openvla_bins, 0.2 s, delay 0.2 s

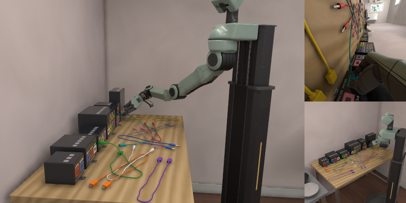R -200 87 1887, -80 58 16, -10 13 -99, 3, tips 20 41 148, 21 72 150, 8 54 76, -13 51 68. Base. Camera 525, 1 -98 -20

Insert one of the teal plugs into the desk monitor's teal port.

128 128 128 128 128 128 8 126 111 134 126 145 134 128 128 128 128 128 128 128 128 128
